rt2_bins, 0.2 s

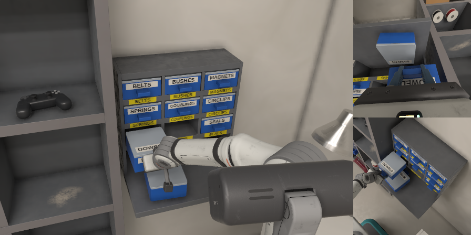R 539 151 162, 65 0 -76, 0 100 0, 44. Base. Camera -283 381 868, 81 -29 -51, -32 -95 3

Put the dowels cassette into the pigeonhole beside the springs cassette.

0 137 127 128 128 129 126 180 128 128 128
